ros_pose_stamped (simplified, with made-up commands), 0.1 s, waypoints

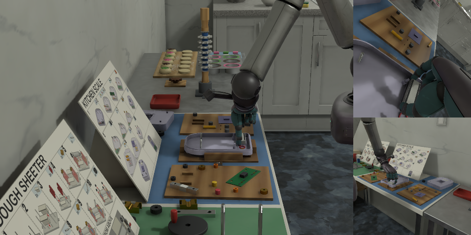R 420 118 39, 1 -8 -100, 27 -96 8, 32, tips 15 15 125, 14 78 125, 7 45 63, -10 43 56, -22 42 51. Base. Camera 60 1636 641, 33 -89 -33, -94 -34 -2
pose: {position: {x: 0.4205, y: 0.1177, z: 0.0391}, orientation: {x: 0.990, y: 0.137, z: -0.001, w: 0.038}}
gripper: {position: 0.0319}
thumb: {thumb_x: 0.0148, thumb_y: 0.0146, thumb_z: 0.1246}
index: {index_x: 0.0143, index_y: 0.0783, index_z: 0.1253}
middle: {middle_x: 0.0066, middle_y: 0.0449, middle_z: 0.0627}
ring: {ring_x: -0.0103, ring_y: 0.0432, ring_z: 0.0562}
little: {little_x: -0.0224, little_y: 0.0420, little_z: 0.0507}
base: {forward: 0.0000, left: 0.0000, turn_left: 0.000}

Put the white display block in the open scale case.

pose: {position: {x: 0.4205, y: 0.1181, z: 0.0414}, orientation: {x: 0.990, y: 0.138, z: -0.007, w: 0.038}}
gripper: {position: 0.0180}
thumb: {thumb_x: 0.0160, thumb_y: 0.0284, thumb_z: 0.1227}
index: {index_x: 0.0162, index_y: 0.0630, index_z: 0.1232}
ring: {ring_x: -0.0106, ring_y: 0.0423, ring_z: 0.0571}
little: {little_x: -0.0222, little_y: 0.0420, little_z: 0.0505}
base: {forward: -0.0001, left: -0.0004, turn_left: 0.000}
